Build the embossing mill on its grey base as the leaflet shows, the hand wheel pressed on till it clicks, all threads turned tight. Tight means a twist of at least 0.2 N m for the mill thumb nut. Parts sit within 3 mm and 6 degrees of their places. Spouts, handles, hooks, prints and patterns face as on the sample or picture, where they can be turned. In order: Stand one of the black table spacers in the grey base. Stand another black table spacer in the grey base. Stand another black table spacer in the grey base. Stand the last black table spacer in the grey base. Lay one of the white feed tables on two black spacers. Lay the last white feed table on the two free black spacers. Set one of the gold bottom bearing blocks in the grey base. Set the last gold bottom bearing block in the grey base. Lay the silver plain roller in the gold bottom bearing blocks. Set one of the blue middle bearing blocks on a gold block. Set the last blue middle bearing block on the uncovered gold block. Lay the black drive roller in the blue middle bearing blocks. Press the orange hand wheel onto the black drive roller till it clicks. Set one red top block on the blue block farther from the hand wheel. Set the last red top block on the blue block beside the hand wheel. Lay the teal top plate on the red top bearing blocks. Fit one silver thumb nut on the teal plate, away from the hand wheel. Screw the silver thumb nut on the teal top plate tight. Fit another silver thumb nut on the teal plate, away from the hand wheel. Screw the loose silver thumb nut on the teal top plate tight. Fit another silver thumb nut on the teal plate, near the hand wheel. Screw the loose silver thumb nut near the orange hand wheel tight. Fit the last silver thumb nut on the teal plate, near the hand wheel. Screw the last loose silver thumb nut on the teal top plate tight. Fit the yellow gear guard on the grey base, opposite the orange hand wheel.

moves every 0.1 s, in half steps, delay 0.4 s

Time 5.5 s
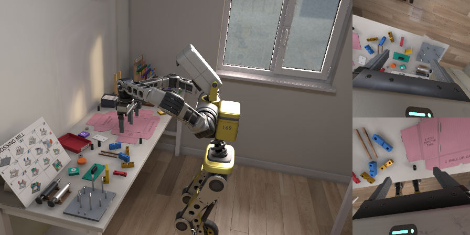C527 R447737691500600500518500598110e505683734 L450693585500600500481500402110e503638537

hold
E490500
E465499
E432498
E401497
E383497
E382497
E398497
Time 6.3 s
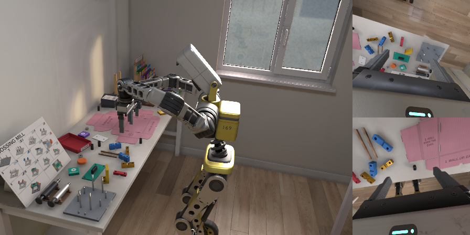C527 R447737691500600500518500598110e505683734 L450693585500600500481500402110e503638537

E430498
hold
hold
hold
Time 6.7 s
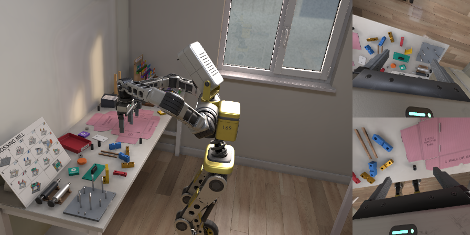C527 R447737691500600500518500598110e505683734 L450693585500600500481500402110e503638537

hold
hold
hold
hold
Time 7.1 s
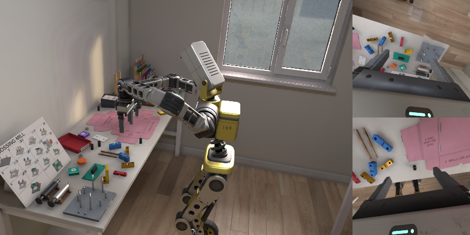C527 R447737691500600500518500598110e505683734 L450693585500600500481500402110e503638537

R500494500 L500494500
R500482500e500482500 L500482500e500482500
R500472500e500470500 L500472500e500470500
R500476500e500472500 L500476500e499472499
R500488500 L500488500e499486499
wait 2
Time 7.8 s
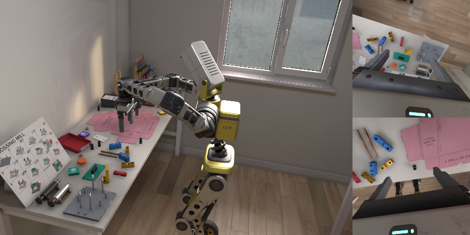C527 R447734691500600500518500598110e505680734 L450690585500600500481500402110e503635537

hold
hold
hold
R500500497497502500500 L500500500
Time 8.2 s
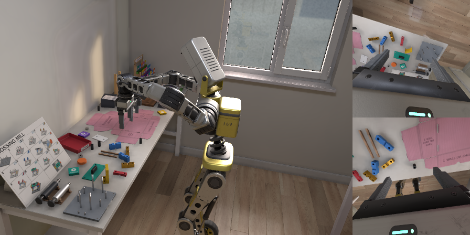C527 R447732691500600500518500598110e505678734 L450688585500600500481500402110e503633537

R505502493494504500500
R508506488489508499500
R509506481482512498500
R511504474478516496500e511508515
R514502468472520496500e513506518
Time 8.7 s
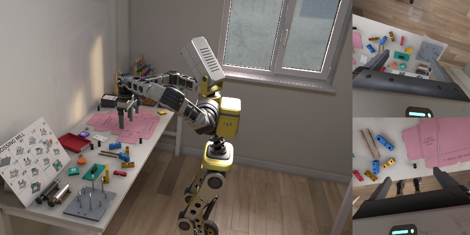C527 R447732690500600499519501598110e505678734 L450688585500600500481500402110e503633537

R516498464466524493500e517514519
R519494461462528491500e520516522
R519488458457534488500e527516527
R518480457454538485500e531520528
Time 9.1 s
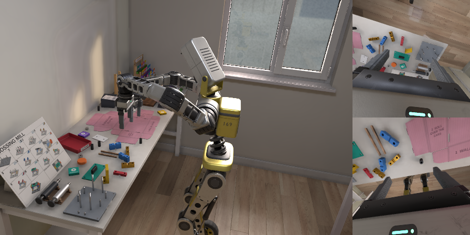C527 R450733685501598481532518593110e508680737 L450688585500600500481500402110e503633537

R515468457450542480500e534520529
R513458461446546476500e538520530
R509446468442550472500e546520534
R504436478439554466500e548520532
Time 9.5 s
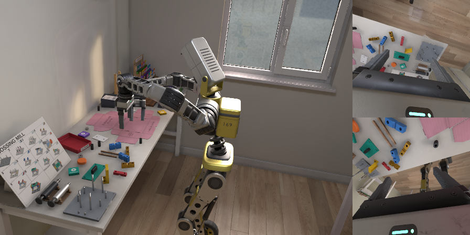C527 R454730675501587451556541572110e514684743 L450688585500600500481500402110e503633537

R498428491437556460500e554518532
R491422505434558454500e554514530
R486420521432560448500
R481420539429560443500
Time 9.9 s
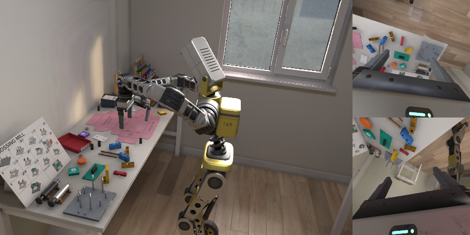C527 R456721669493563423582548531110e520687748 L450688585500600500481500402110e503633537

R476426557428558438500
R472434574425558435500
R474446588421558434500
R479458599420556432500
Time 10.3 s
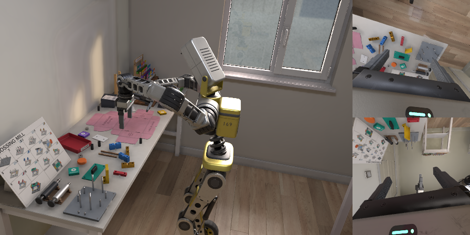C527 R454704671469525408595514472110e533690755 L450688585500600500481500402110e503633537

R485472608420556432500
R490484611420554435500
R500494608422552441500
R512496600426550445500
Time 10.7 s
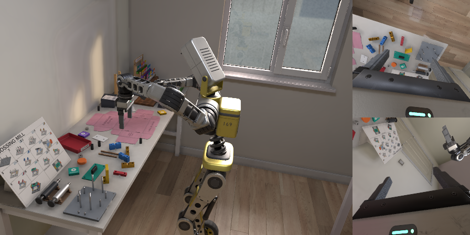C527 R448689692431498427558437448110e552690761 L450688585500600500481500402110e503633537

R521494586433548450500
R528488569441542456500
R534480550450536462500
R539474532456530467500e534468493
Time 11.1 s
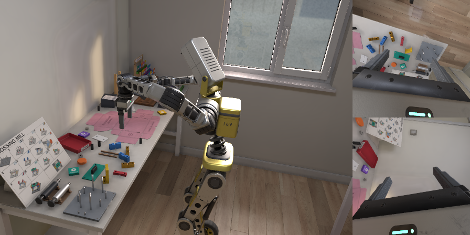C527 R448687716408503462503401487110e566685762 L450688585500600500481500402110e503633537

R545474511463524468500e532462493 Le500496500
R550478495471520467500e527460491
R555494486472518463500e523460490
R559512485471518459500e522460488
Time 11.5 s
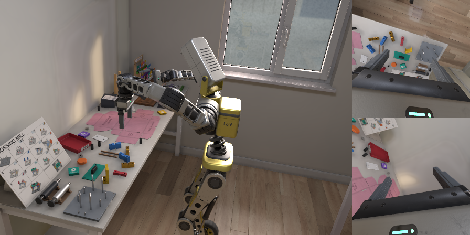C527 R456683727403521485475408530110e576677761 L450688585500600500481500402110e503633537

R561540490469522450500e519450485
R559564500465528443500e512442484
R553576511465534443500e502442485
R547578522469540447500e494446484
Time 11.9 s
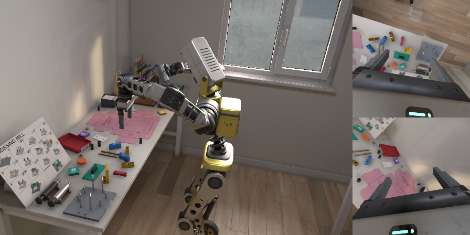C527 R468682725411545491458427554110e582668759 L450688585500600500481500402110e503633537

R544574528473542452500e487450485
R541568528477542456500e482454486
R540562526481542461500e477458486
R539556522485540462500e472462487
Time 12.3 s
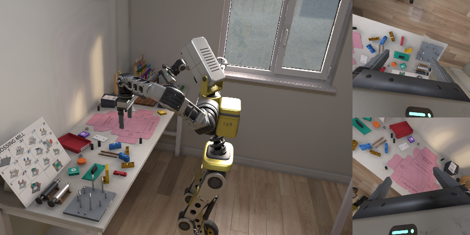C527 R480697728436576496453465581110e583655756 L450688585500600500481500402110e503633537

R536548519488536465500e469464487
R535542514490534468500e471468489
R533534513493532471500e471474489
R529530509496528474500e472478490
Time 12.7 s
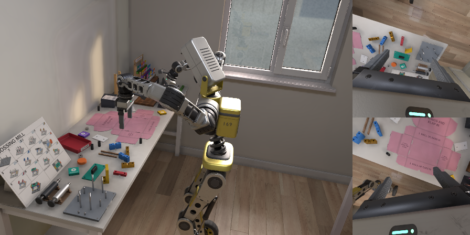C527 R489711733462592499475491596110e578646753 L450688585500600500481500402110e503633537

R525526507497526479500e472480490
R522522507497522481500e476482492
R521518505498518483500
R517514504501516486500
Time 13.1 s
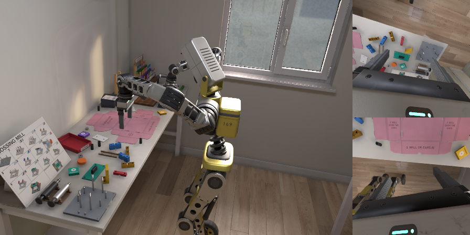C527 R496720736483599500498500600110e571640750 L450688585500600500481500402110e503633537

R511510501499512490500
R508506500499508493500
R506504500500506494500
R503502500
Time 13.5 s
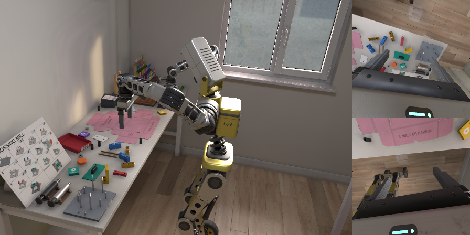C527 R500723737495600500512501599110e567637749 L450688585500600500481500402110e503633537

hold
hold
hold
L500500497500498500500
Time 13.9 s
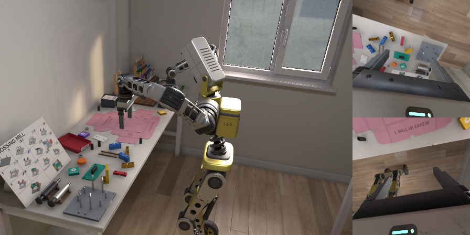C527 R502725737500600500518500598110e565636748 L450688585500600500481500402110e503633537

L502500493500496500500
L502498487503492500500
L502496479503486500500
L504496472503482500500
L506498465504478499500
L508500461507474499500
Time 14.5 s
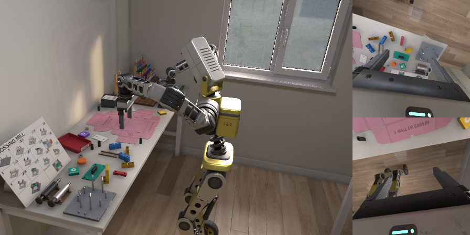C527 R502725737500600500518500598110e565636748 L450688584500600500484500401110e504633536

L512500457509470498500
L515502454510466496500
L517506453510464496500
L519510453512462495500
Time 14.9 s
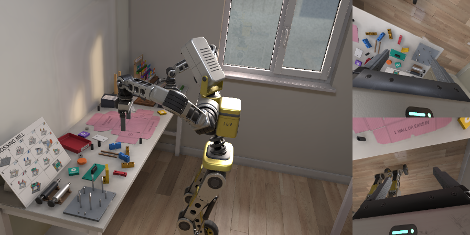C527 R502725737500600500518500598110e565636748 L451687578500600503496503400110e507635532

L524514454515460492500
L526520460516458488500
L529526466518458487500
L528532475519458485500
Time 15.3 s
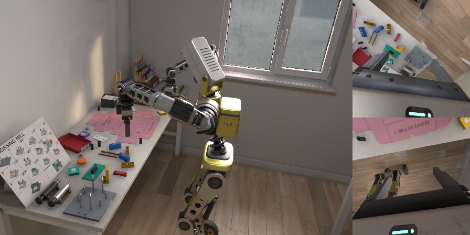C527 R502725737500600500518500598110e565636748 L454688567500599512525511404110e516642521

L529536484522460483500
L529540496524462479500
L526542508524466476500e512578481
L526542523524468473500e509584486
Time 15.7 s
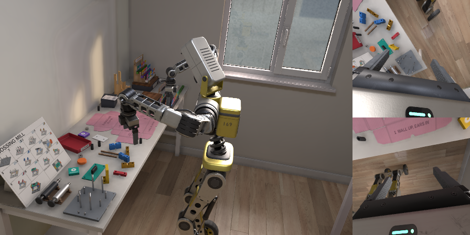C527 R502725737500600500518500598110e565636748 L460693559503597525556520419110e523656511

L526540538523474471500e496594493
L530538557527484467500e486592505
L533530572533496465500e478572512
L536518575536506465500e481552512
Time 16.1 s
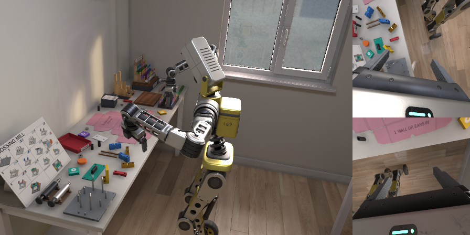C527 R502725737500600500518500598110e565636748 L467702559509589544579521443110e526675506

L536506573537514466500e475540514
L536498570536516465500e474536516
L535492571534516464500e471534518
L535486568532518463500e465528521
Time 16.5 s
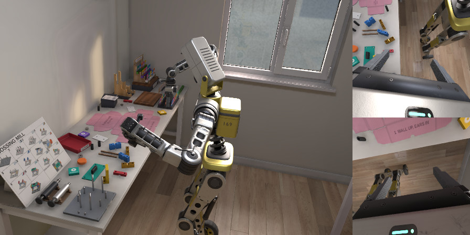C527 R502725737500600500518500598110e565636748 L472709571522576562588512454110e523689508

L526486565528518469500e462524524
L505502565522516486500e453526532
L481528571515514508500e441524542
L466544576509514525500e434516549
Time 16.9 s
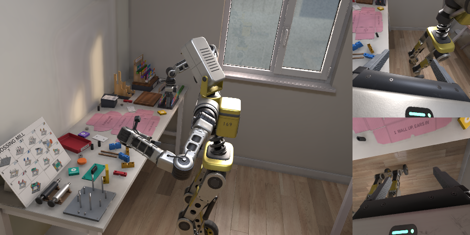C527 R502725737500600500518500598110e565636748 L482709589550543575583501445110e515699513

L465546578504516531500e431506555
L469544576501518534500e431494557
L472544574497520535500e433482558
L472544568494522538500e436474560
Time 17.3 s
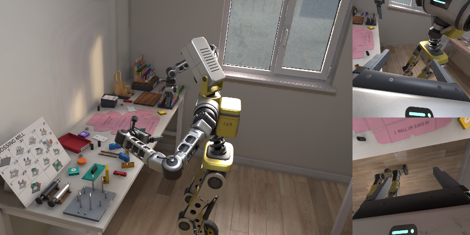C527 R502725737500600500518500598110e565636748 L481712604561530573575506434110e502704522

L471542561491524541500e443462557
L472540552488524540500e447456558
L469538544487524539500e455452557
L464536535485524540500e463446552
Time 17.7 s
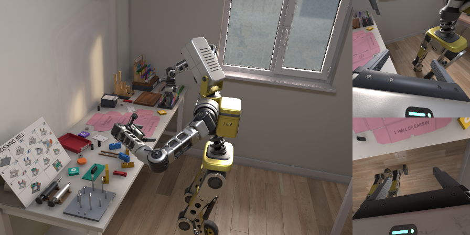C527 R502725737500600500518500598110e565636748 L474721621562546563560523424110e487701535

L461530525484522542500e468444554
L457524518484522542500e475446550
L453520510484522539500e479444546
L452514503483520537500e487444542
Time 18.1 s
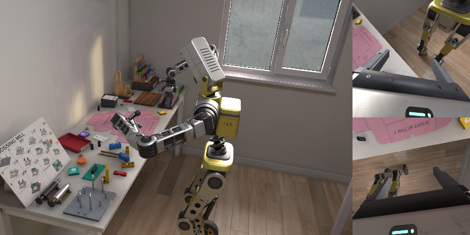C527 R502725737500600500518500598110e565636748 L467730632555569546536531412110e476690548

L449506497481520536500e491446541
L449502495483518532500e495448537
L451498493484516530500e498454531
L454492491484514528500e502460526
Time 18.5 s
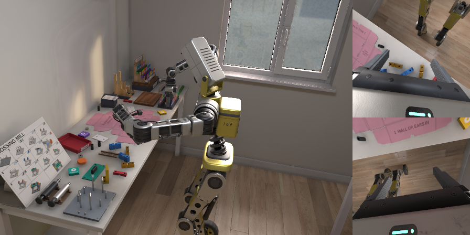C527 R502725737500600500518500598110e565636748 L459735635540587530513527405110e473681556

L458490489486512523500e502464526
L462490491488510519500e503468521
L468490491489508518500e503472519
L475490493491508514500e504480513
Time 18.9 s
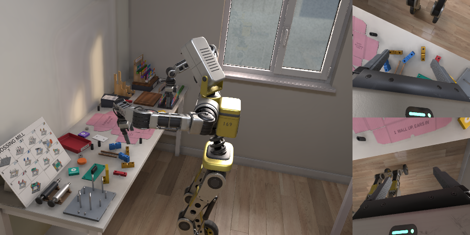C527 R502725737500600500518500598110e565636748 L447736634520597514494515401110e471670564

L485492495495506510500e501488510
L492496497
L497498500499500501500
hold
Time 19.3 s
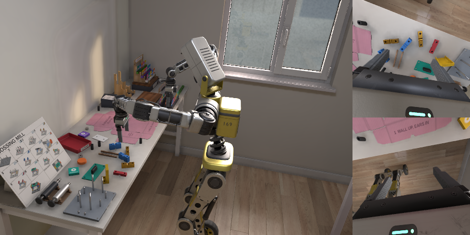C527 R502725737500600500518500598110e565636748 L438733632503600502483502401110e472662570

L500500500
hold
hold
B500500496
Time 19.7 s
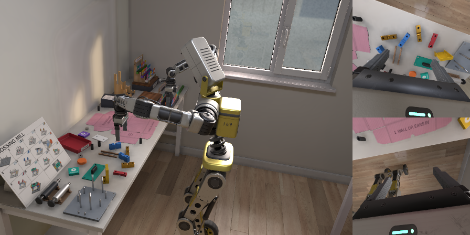C527 R502725737500600500518500598110e565636748 L437732631500600500482500402110e472661571

B500500488
B500500479
R501500501 L500500503 B500500470
B500500461
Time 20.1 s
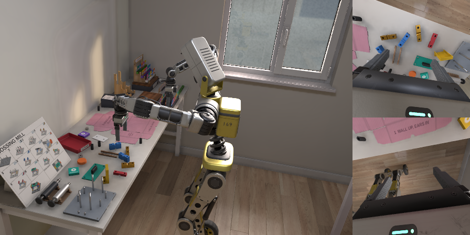C527 R502725737500600500518500598110e565636748 L437732631500600500482500402110e472661571

B500500453
R501500501 L501500501 B500500446
B500500440
B500500435
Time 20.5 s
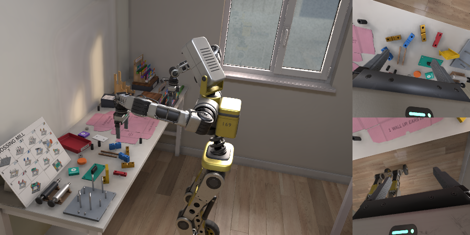C527 R510725741500600500526500597110e576636748 L437732641500600500474500403110e467661580

B500500430
B500500426
R502500501500502500500 B500500423
B500500421
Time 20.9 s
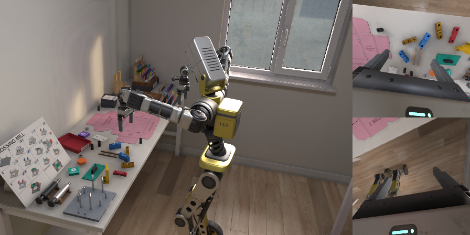C527 R530725750500600500542500591110e597636744 L441732663500600500458500409110e459661599

L501500503 B500500420
B500500421
L500500500 B500500422
B500500424
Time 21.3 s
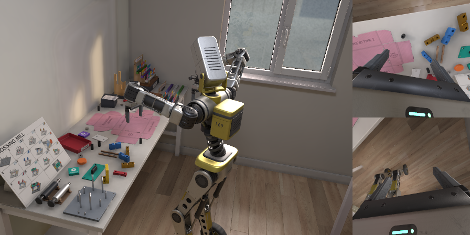C527 R559725755500600500562500578110e623636733 L452732692500600500438500421110e455661625

B500500428
B500500433
B500500438
R498500500 B500500444
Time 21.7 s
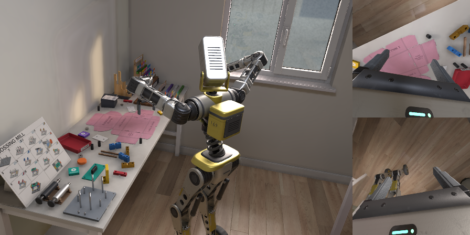C527 R589725753500600500580500561110e646636717 L470732718500600500421500439110e457661652

B500500451
L498500498 B500500459
B500500467
B500500476
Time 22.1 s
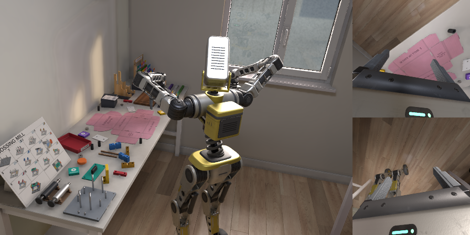C527 R614725746500600500590500543110e661636700 L490732735500600500410500456110e463661673

R498500500500498500500 B500500485
L498500498
R498500500 B505500499
B515500500
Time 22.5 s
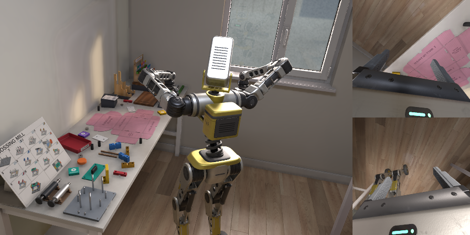C527 R627725739500600500595500532110e668636689 L502732744500600500406500467110e468661684

B526500500
B536500500
B545500500
B553500500
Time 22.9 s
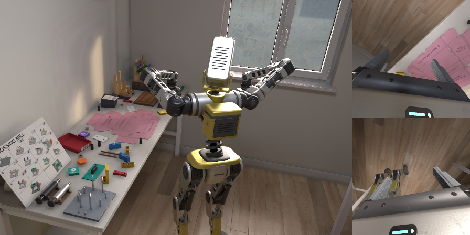C527 R628725738500600500595500531110e668636689 L504732745500600500405500469110e468661685

B559500500
B563500500
B565500500
B565500500
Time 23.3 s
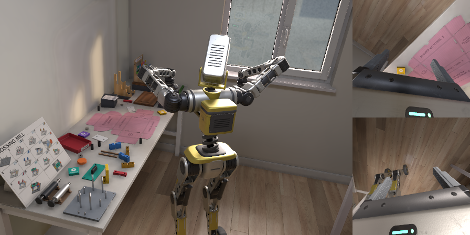C527 R623725756500600500595500531110e662636709 L498732762500600500405500469110e461661705

B563500500
B559500500
B553500500
B546500500
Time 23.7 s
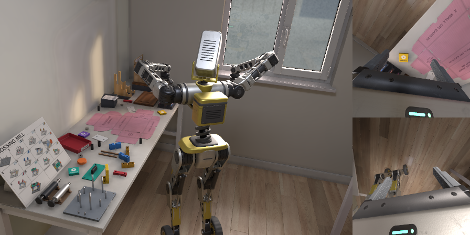C527 R614725783500600500595500531110e653636736 L490732789500600500405500469110e452661733

B538500500
B528500500
B517500500
B506500499
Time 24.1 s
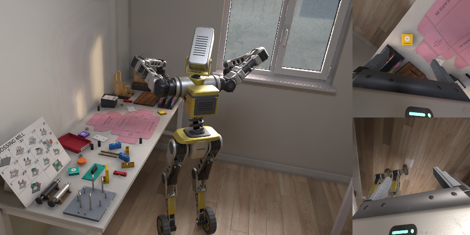C527 R606725807500600500595500531110e645636759 L482733814500600500405500469110e445661756

B500500492
B499500480
L502500501 B500500466
R502502501 B501500454
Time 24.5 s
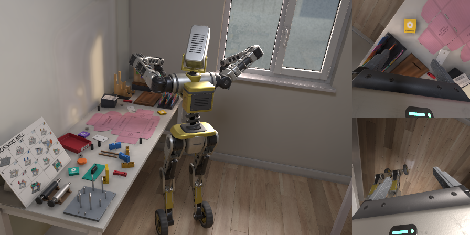C527 R602725818500600500595500531110e643636767 L478733824500600500405500469110e442661764

L502500501 B501500443
R501500497 B500500435
B500500430
B500500428
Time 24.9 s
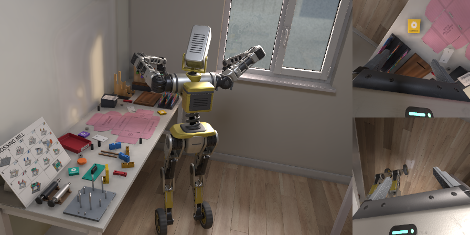C527 R610725812500600500597500524110e648636757 L487732828500600500403500476110e448661773

L500500500 B500500429
B500500433
B500500439
B500500448
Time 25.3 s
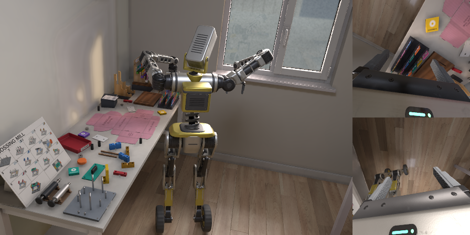C527 R628725798500600500600500507110e654636739 L509732836500600500400500494110e459661786

B500500459
B500500472
R499500501 L497500500 B500500486
R499500504 L496500501
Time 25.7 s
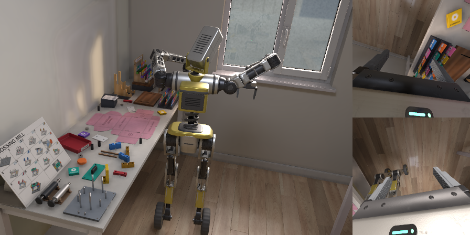C527 R645725776500600500599500484110e658636711 L539732839500600500401500516110e480661804

hold
hold
hold
hold
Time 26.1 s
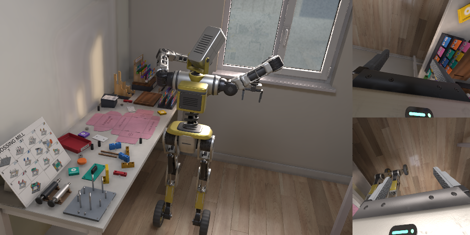C527 R650725768500600500597500477110e658636705 L548732839500600500403500524110e485661807

E508501
E530503
E561505
E593508
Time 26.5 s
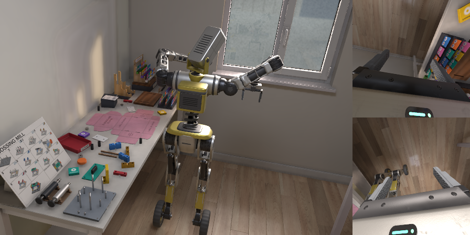C527 R650725768500600500597500477110e658636705 L547732839500600500403500523110e485661807

E621511
E640512
E648513
E645513
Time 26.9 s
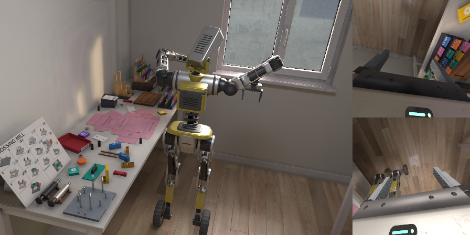C527 R650725768500600500597500477110e658636705 L547732839500600500403500523110e485661807

E631512
E607509
E575506
hold
